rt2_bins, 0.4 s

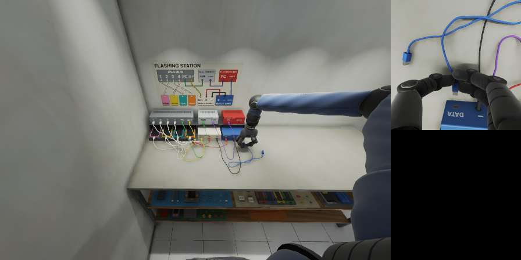R 741 -485 41, -1 -5 -100, 18 98 -5, 1, tips 0 -14 160, 15 3 159, -15 15 161. Base. Camera 141 -22 760, 75 -11 -65, -15 -99 0

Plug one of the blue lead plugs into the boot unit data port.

0 147 124 121 128 128 128 255 128 128 128 128 128 128 128 128 128 128 128 128
